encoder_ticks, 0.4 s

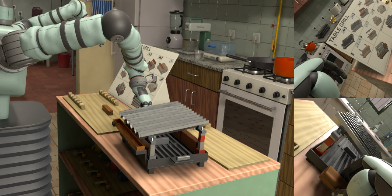R joints 107 61 -116 106 -128 112 -57, 460 -315 940, -2 -3 -100, -16 -99 3, 16, tips 12 25 104, 17 53 105, 2 54 105. L joints 50 85 -18 99 120 -90 28, 509 370 1118, 0 -1 -100, -90 44 0, 40, tips 13 -13 104, 18 -65 105, 3 -66 105. Torso joints 249. Base. Camera -73 -1350 1340, 44 85 -27, 89 -45 4
3271,2746,729,3250,588,3323,1402,16,12,25,104,17,53,105,2,54,105,2621,3011,1848,3172,3416,1021,2365,40,13,-13,104,18,-65,105,3,-66,105,249,0,0,2048

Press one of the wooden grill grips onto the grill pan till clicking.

3272,2746,729,3249,589,3323,1400,22,12,21,104,17,56,105,2,58,106,2621,3011,1848,3171,3416,1021,2365,40,13,-13,104,18,-65,105,3,-66,105,249,0,0,2048
